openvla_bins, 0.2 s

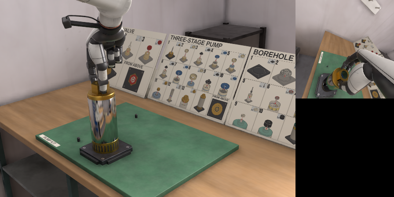R -140 -44 1098, 2 94 35, -30 -33 90, 41, tips 20 35 176, 34 97 178, 9 98 178, -15 61 79, -31 60 72. Base. Camera 594, -4 -93 -36

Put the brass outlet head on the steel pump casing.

128 128 129 131 172 146 48 128 128 128 128 128 128 128 128 128 128 128 128 128 128 128 128 128 128
